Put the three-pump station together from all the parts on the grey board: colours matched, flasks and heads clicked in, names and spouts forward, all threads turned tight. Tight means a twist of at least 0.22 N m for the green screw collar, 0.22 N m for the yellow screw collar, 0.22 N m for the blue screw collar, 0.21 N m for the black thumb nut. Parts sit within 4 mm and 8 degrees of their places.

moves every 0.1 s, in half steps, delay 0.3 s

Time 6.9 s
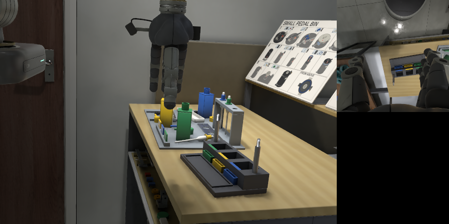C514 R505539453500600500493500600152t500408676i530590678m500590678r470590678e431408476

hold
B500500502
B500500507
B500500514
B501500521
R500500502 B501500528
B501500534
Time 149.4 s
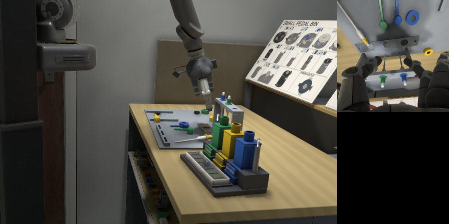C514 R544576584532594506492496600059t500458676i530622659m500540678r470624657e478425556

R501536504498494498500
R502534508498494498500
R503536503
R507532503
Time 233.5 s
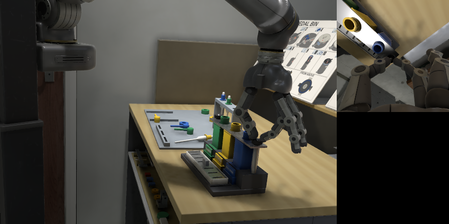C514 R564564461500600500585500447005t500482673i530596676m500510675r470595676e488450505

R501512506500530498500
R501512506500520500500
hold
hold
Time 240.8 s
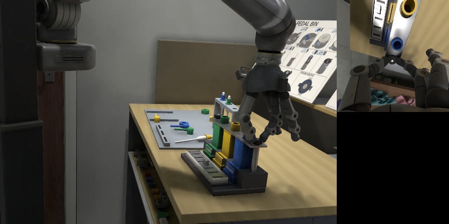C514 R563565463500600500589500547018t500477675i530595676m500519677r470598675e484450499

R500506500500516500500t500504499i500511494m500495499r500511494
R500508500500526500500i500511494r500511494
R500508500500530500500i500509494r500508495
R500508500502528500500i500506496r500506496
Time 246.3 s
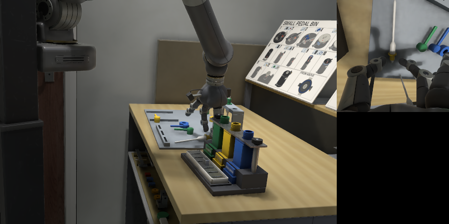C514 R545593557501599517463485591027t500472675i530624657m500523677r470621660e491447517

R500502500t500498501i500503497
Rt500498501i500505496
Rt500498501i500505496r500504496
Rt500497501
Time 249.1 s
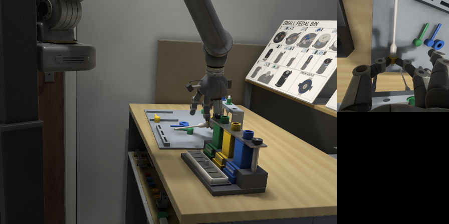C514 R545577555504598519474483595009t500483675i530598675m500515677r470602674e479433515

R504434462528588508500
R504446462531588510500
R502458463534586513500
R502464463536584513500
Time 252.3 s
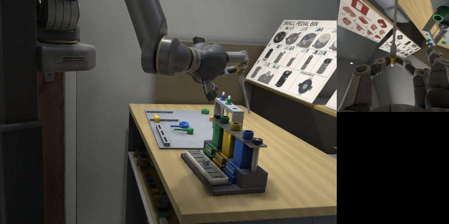C514 R551528494574509566435532569009t500483675i530595676m500515677r470602674e458440482

R501518496511500506500
R502508500
R500504502
hold
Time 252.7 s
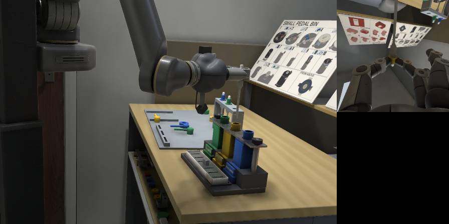C514 R552531490575500566434500575009t500483675i530595676m500515677r470602674e461447479

R498500500
hold
hold
hold
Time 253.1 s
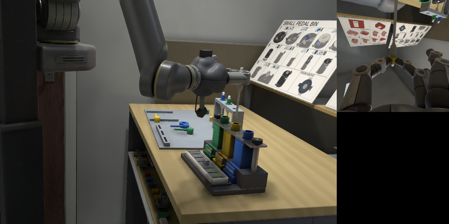C514 R552532490575500566434499575009t500483675i530595676m500515677r470602674e461447478

R500506500
R502516500498502498500
R502526500
R500534500500500500500e502526483
R498550500
R500566498
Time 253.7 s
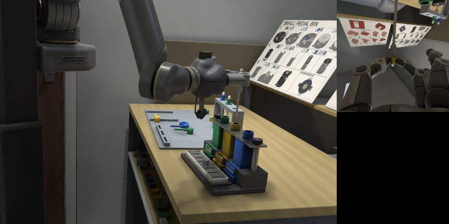C514 R552534490576500565435501576009t500483675i530595676m500515677r470602674e462449477

R500574500
R500574502
R498566500
R500556500
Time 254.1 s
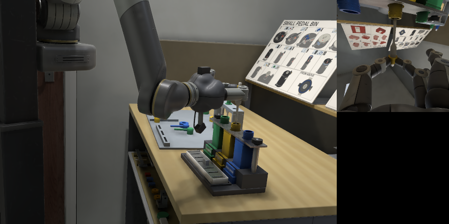C514 R552546490575500566434500575009t500483675i530595676m500515677r470602674e464460473

R500540500
R500526502
R500514500
R500506500
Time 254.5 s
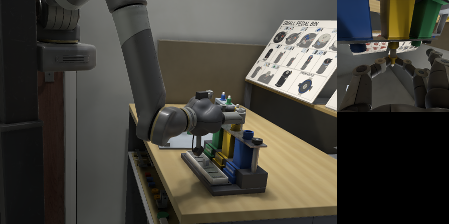C514 R552560490575500566434500575009t500483675i530595676m500515677r470602674e466471470

hold
R498500500
hold
hold
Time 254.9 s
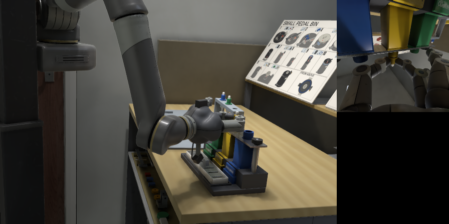C514 R552563490576500566434500576009t500483675i530595676m500515677r470602674e467473470

Rt500509497m500486495r500505497
Rt500503499m500495498r500502499
Rt500499500m500501500r500500501
Rt500498500m500502500
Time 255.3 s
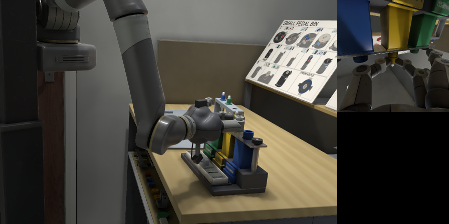C514 R552563490576500566434500576009t500483675i530595676m500515677r470602674e467473470

Rt500497500m500503500
Rt500496500m500503500r500501500
Rt500494500i500515492m500506500r500511494
Ri500517491r500514490
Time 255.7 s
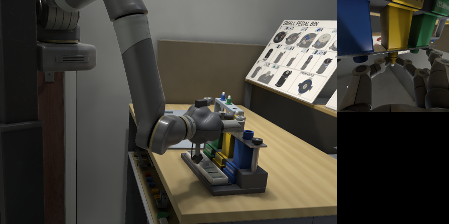C514 R552563490576500566434500576014t500480675i530595676m500518678r470601674e467473470

Rt500496500i500519488m500504500r500514490
Ri500516489r500509493
Ri500512491
R500496500t500498500i500508494m500502500r500506494
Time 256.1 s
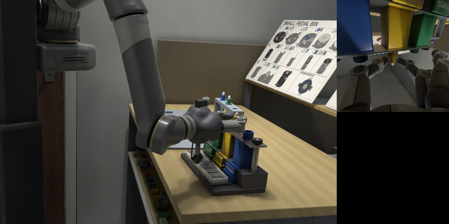C514 R552563490576500566434500576025t500475675i530611667m500523678r470611668e467473470

R500480500r500508493
R501458504498500500500m500501500e489460506
R503434522484500501500i500502498
R505420542470498504500
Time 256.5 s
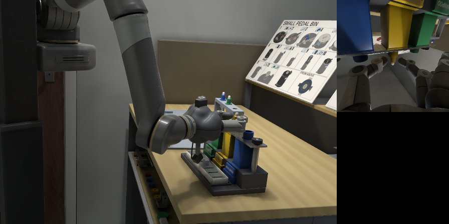C514 R552561490576500565435500576029t500473675i530623659m500525678r470621660e466471470

R509436568452494506500
R511462588441490509500i500503497
R513476595433486511500
R512484604429480512500
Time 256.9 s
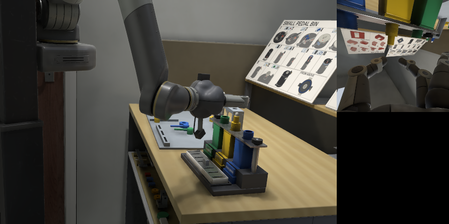C514 R553547499574517565433515573030t500472675i530623659m500525678r470624657e466448482

R513490608429476513500e491406635
R514496599436474516500e485428620
R511496590442472517500e483448602
R512498583446472516500e488462593
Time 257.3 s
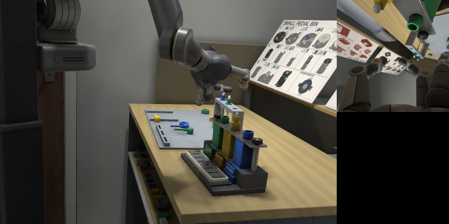C514 R556544521563554556422542547030t500472675i530622659m500525678r470625657e466424510

R512498575454472516500
R511498569461474517500
R512500563465474516500
R510500565467474516500
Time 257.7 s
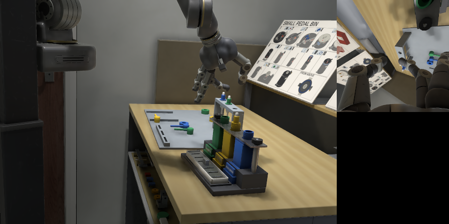C514 R558544539545580541411544512030t500472675i530622659m500525678r470625657e464415531

R511502569467472517500
R512506571465470520500
R511508569466468522500
R510512574467466526500
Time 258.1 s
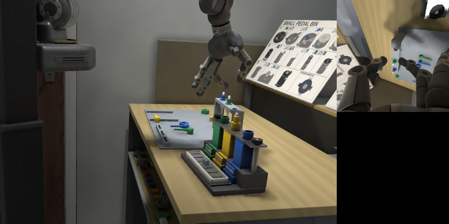C514 R560544553528593526407533482030t500472675i530622659m500525678r470625657e467415548

R512524581468462530500
R512532571473468526500
R507536541483482516500
R499528515493492508500
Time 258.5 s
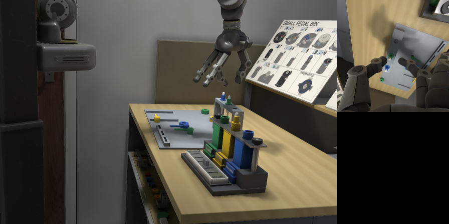C514 R562547569506600506412508453030t500472675i530622659m500525678r470625657e475424566

R496516501
hold
hold
R500500500
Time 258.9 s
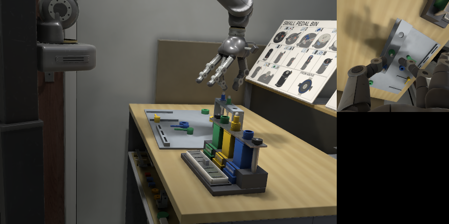C514 R562553575497600498417497445030t500472675i530622659m500525678r470625657e480431573

hold
hold
R500514500
R500528500
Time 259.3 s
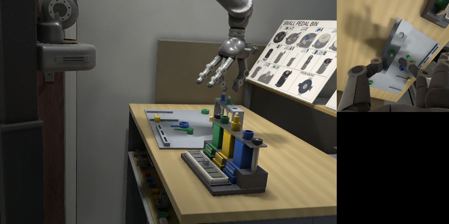C514 R562553575497600498417497445030t500472675i530622659m500525678r470625657e481431573

R500540500
R500542500
R498534500e513512495
R500522500
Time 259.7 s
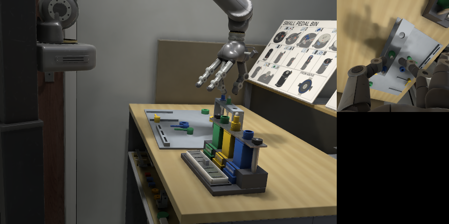C514 R562559575497600498417497445030t500472675i530622659m500525678r470625657e483434573

R500512498
R500506500
R500502502
hold
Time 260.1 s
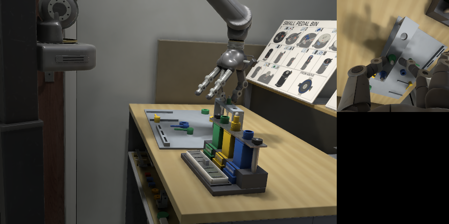C514 R562564575497600498417497445030t500472675i530622659m500525678r470625657e485436573

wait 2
Rt500504500i500502498m500495500
hold
Rm500495500
Rt500504500i500503497m500495500
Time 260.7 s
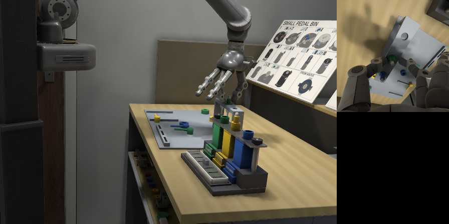C514 R562565575497600498417497445028t500473675i530622659m500524678r470625657e485436573

Rm500495500
Rt500504501m500495500
Rt500504501m500495500
Rt500504500m500495500
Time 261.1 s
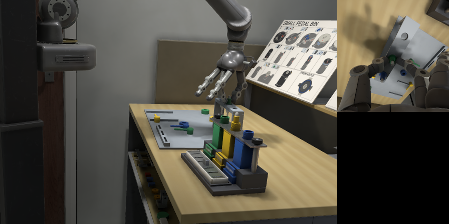C514 R562565575497600498417497445017t500478675i530621660m500518678r470625657e485436573

Rt500502499m500496498r500499501
Rt500505498i500501499m500491496r500495504
Rt500509496i500497503m500485493r500493506
Rt500510496i500493505r500492506
Rt500511496i500492506m500484494r500492506
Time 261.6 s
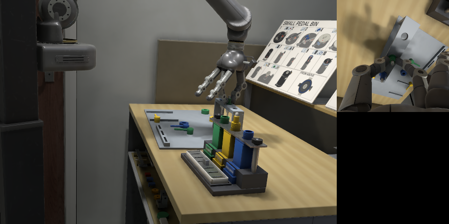C514 R562564575497600498417497445012t500480676i530621660m500515678r470624657e485436573

Ri500492506r500492506
Ri500492505r500492505
Rt500510496i500494504r500492505
Rr500492505
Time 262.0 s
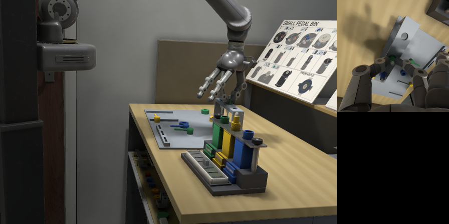C514 R562565575497600498417497445010t500481675i530613667m500514678r470614665e485436573

R500490500i500496502r500492505
R500472500i500497502r500492505
R500446500i500497502r500493504
R498420498i500497501
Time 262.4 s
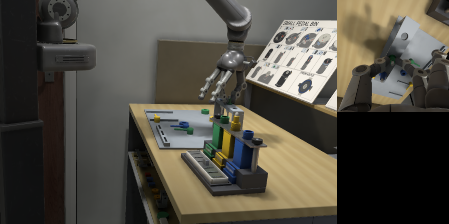C514 R562564575497600498417497445010t500481675i530606671m500514678r470605671e485436573

R500398498i500499500m500484493r500498501
R500388500i500499500
R497392488i500497502
R491404461500502500500
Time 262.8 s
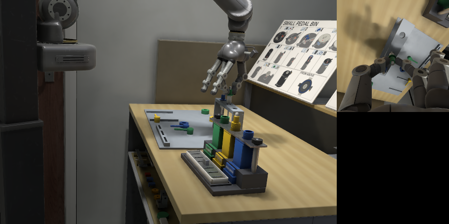C514 R562550575498600498417497445010t500481675i530601674m500514678r470597676e478429572

R487426431
R481454404i500500499
R476476393500502502500e483478450
R478486388i500500499
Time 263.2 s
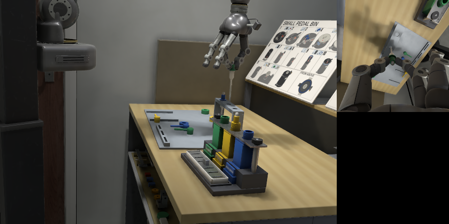C514 R561528569499600498416498445010t500481675i530599675m500514678r470597676e470420567

R475490387500502502500i500496502
R475492387
R478494388498502500500
R476500389498504500500
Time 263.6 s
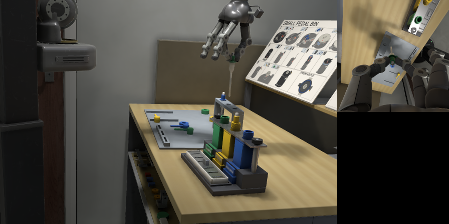C514 R556523545498600499416498446010t500481675i530598674m500514678r470597676e467416557

R478508398
R481518414
R487526441498502500500
R494528473
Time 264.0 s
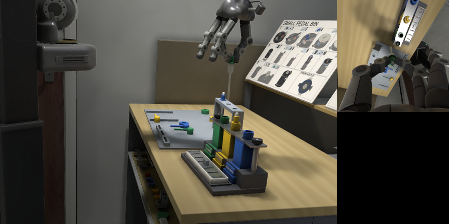C514 R551522521498600499415497448010t500481675i530595677m500514678r470597676e466415549

R498522492
R500512498
R500504500
hold
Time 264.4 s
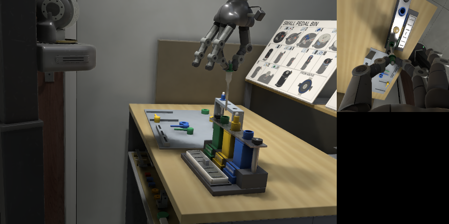C514 R549528510497600499414497449010t500481675i530595677m500514678r470597676e468417547

hold
R500500500
hold
hold
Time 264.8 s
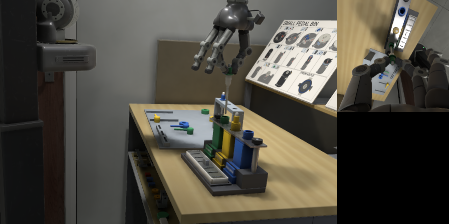C514 R549529510497600498414497449010t500481675i530595677m500514678r470597676e469417547

hold
R502508500500500502500
R504516499499500504500
R504526499
R500534500
R498550500
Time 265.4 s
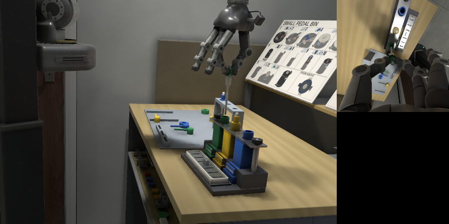C514 R549530510496600498414495449010t500481675i530595677m500514678r470597676e470418547

R500566500e523520493
R500576500e529524492
R500576500e530526496
R498566500e528524496
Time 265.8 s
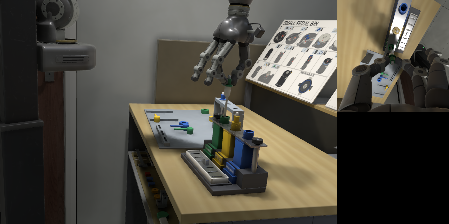C514 R549541510495600498414495449010t500481675i530595677m500514678r470597676e475422546

R500556500e522522497
R500540500e516516499
R500526500e510510498
R500512502
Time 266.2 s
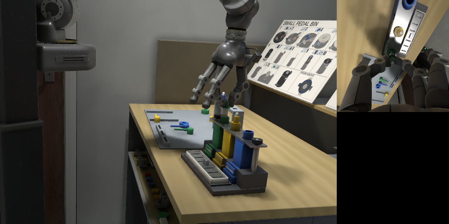C514 R549556510495600498414495449010t500481675i530595677m500514678r470597676e481427545

R498506502
R500502500
hold
hold
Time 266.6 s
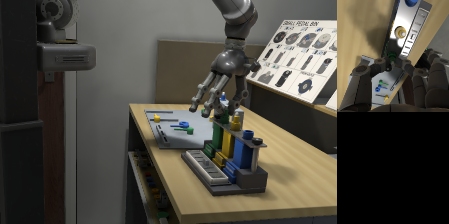C514 R549560510495600498414495449010t500481675i530595677m500514678r470597676e483429545

hold
Rt500505498m500492497
Rt500499500m500499500
Rt500498500m500501500
Rt500497500m500503500
Rt500497500m500504500
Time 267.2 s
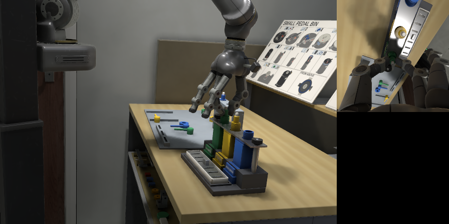C514 R549560510496600498414495449011t500480676i530595677m500515678r470597676e483429545

Rt500494500i500509496m500508500r500508496
Rt500496500i500517491r500516491
Ri500517490r500520487
R500498500t500498500i500514491m500503500r500516488
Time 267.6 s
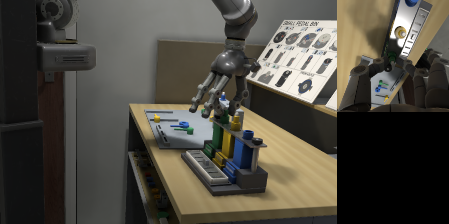C514 R549560510496600498414495449020t500476676i530597676m500520678r470599675e483429545

R500482500i500512491r500512490
R499462506i500510492
R504450536i500508493r500504496
R509448570500498500500r500502498
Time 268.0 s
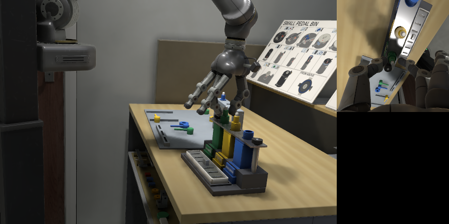C514 R549559510496600498414495449028t500473676i530617664m500525678r470620661e482428545

R511460596r500502499
R512474610500498500500
R515486615
R515494617502498500500
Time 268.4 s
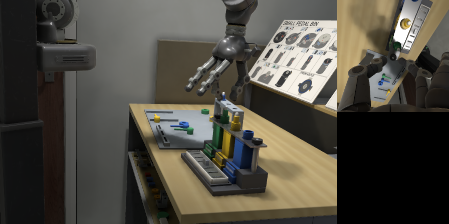C514 R551549523496600498415495448029t500472676i530624657m500525678r470624657e477423552

R515498617e494502538
R515496615
R515494615502498498500
R514496618
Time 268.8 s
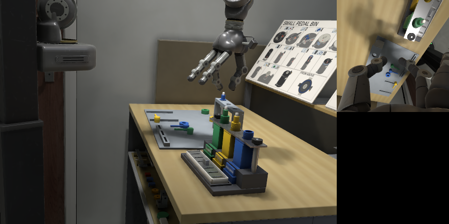C514 R554547549496600498415496447029t500472676i530625657m500525678r470625657e475423562

R514500618502498500500
R514508612500496500500
R513516597
R509524578
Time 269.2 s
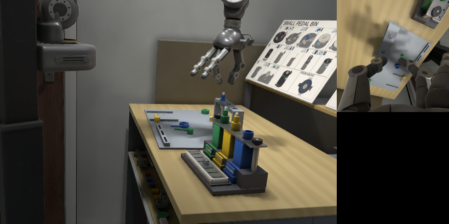C514 R557546575497600498416497446029t500472676i530625657m500525678r470625657e475426572

R506528546
R502528518
R501518504
R500508500502500498500
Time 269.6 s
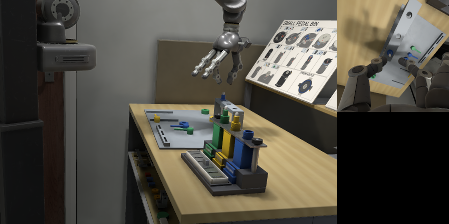C514 R559551592497600498417496445029t500472676i530625657m500525678r470625657e477431581

hold
hold
hold
hold
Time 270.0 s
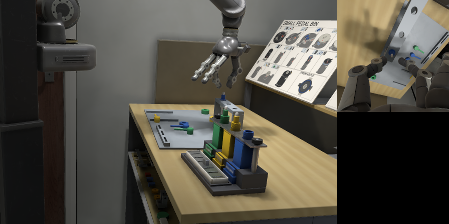C514 R559553592498600498416497445029t500472676i530625657m500525678r470625657e478432581

R500514500
R500528500
R500540500
R500542498e518518496
R500534498
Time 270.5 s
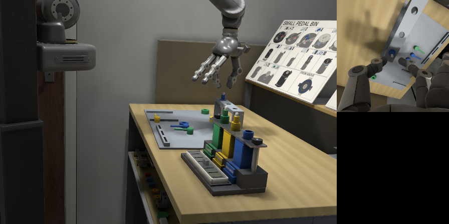C514 R559555592498600498417497445029t500472676i530625657m500525678r470625657e479434582

R500522498
R498512500
R500506500
hold
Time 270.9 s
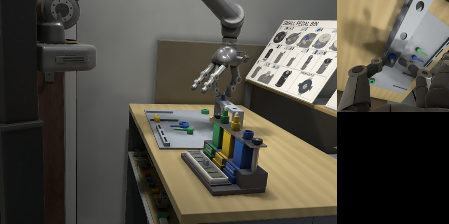C514 R559563592498600498417497445029t500472676i530625657m500525678r470625657e481437581

hold
hold
Rt500504500m500495500
Rt500505500m500494500
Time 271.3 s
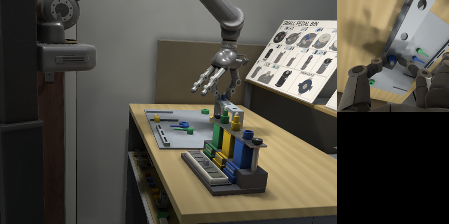C514 R559565592498600498417497445029t500472676i530625657m500525678r470625657e482437582

Rm500494500
Rt500505500m500494500
Rt500505500m500494500
Rt500505500m500494500
Rt500505500m500494499
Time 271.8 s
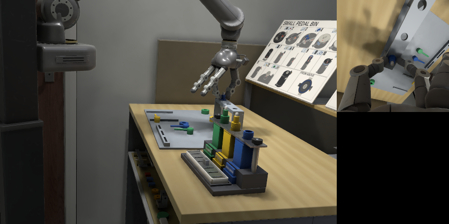C514 R559565592498600498417497445019t500477676i530625657m500519678r470625657e482437582

Rt500503499i500499501m500494497r500499501
Rt500506497i500494505m500488494r500495504
Rt500510495i500493506m500483492r500492506
Rt500510496i500492506m500484493r500493506
